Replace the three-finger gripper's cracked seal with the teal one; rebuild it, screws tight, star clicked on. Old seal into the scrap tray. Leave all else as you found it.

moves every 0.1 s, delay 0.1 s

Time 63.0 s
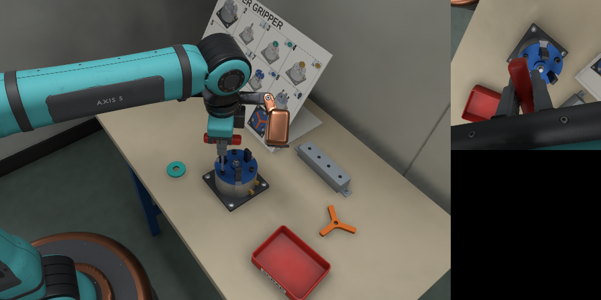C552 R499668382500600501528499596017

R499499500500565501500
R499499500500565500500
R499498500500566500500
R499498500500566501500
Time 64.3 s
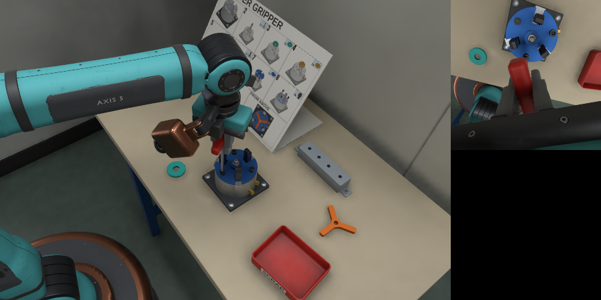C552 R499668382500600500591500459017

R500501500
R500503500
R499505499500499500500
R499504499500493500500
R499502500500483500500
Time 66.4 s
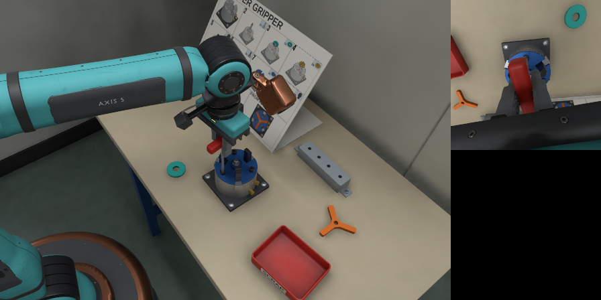C552 R499670382500600500418500558017

R499499500501432500500
R499499500501432500500
R499499500501433500500
R499499500500433500500
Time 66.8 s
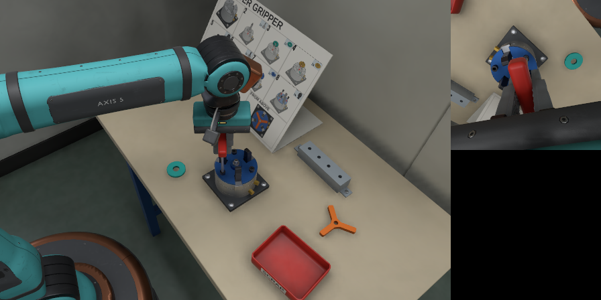C552 R499670382501600500402501478017

R499499500500432501500
R499499500500432501500
R499499500500432501500
R499499500500432500500
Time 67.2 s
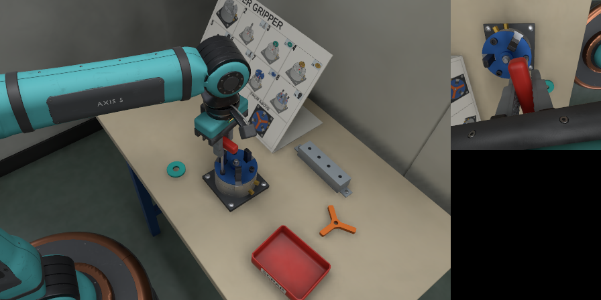C552 R499670382500600500450500414017

R499499500500434500500
R499497500500453500500
R499494500500479500500
R499493500500514500500
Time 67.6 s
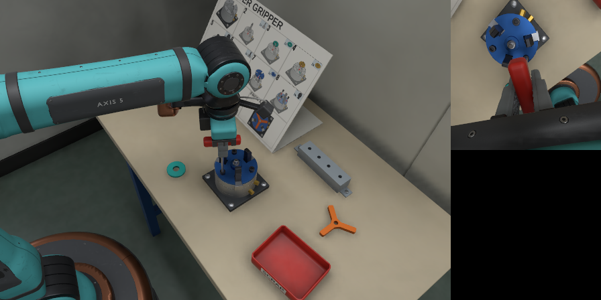C552 R499670382500600500517500402017

R499493500500541500500
R499496500500558500500
R499497500501564500500
R499498500501566500500
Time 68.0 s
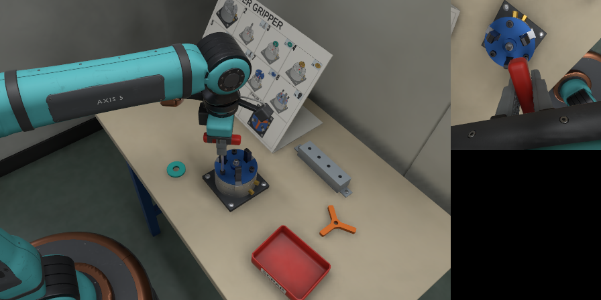C552 R499668382500600500470500405017

R499498499501566500500
R499499499500566500500
R500499499500565500500
R499499500500566499500
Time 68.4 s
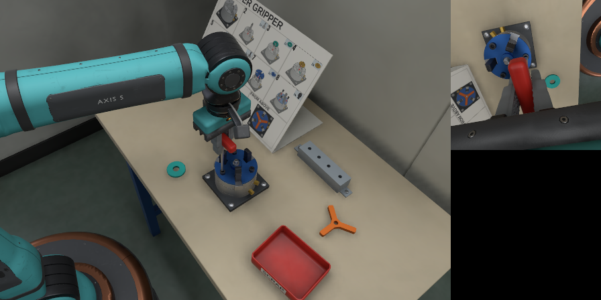C552 R499668382500600500410500456017

R499499500500566499500
R499499500500566499500
R499499499500565500500
R499499499500566500500
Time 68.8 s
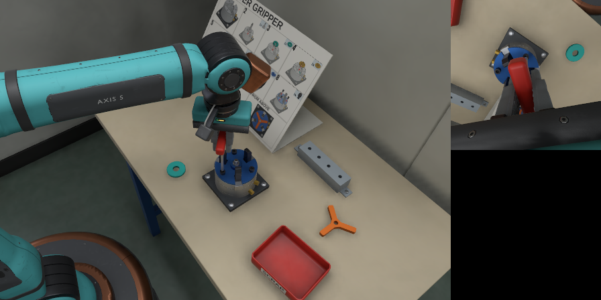C552 R499668382500600500406500534017

R499498500500566500500
R499498500500566500500
R499498500500565500500
R499499499500566500500
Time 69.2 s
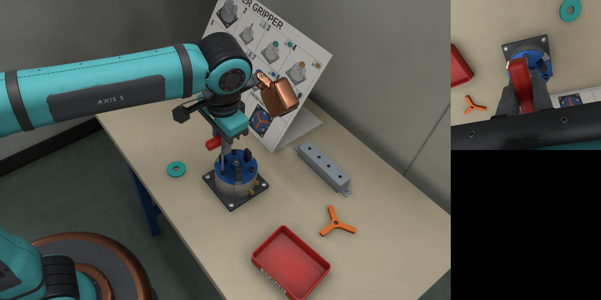C552 R499668382500600501459499591017

R499499499499566500500
R499499499499566500500
R499499500499565500500
R499499500500566500500
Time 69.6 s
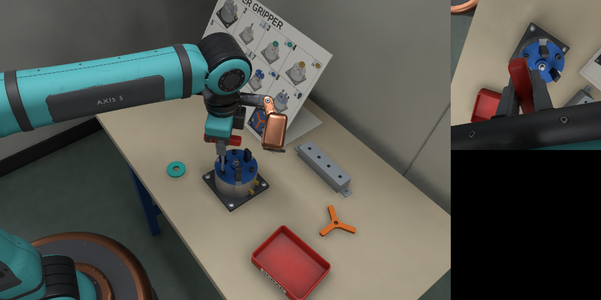C552 R499668382500600500537500593017

R499499500500566501500
R499499500500566501500
R499499500500566501500
R499499500500566500500
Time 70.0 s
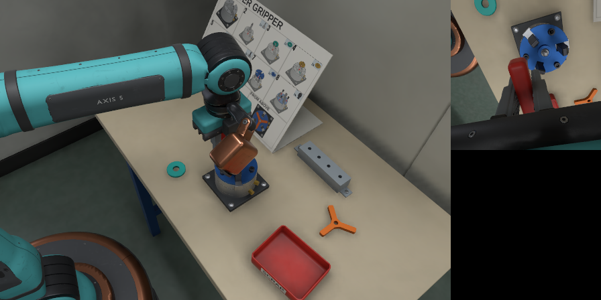C552 R499668382500600500593500537017

R499498500500566500500
R499498500500555500500
R499498500501534500500
hold
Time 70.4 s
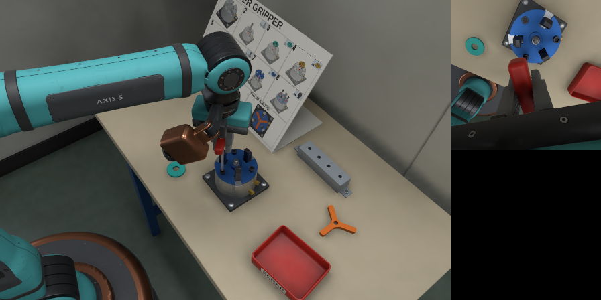C552 R499668382500600500594500465017

R499499499
hold
hold
R499500499
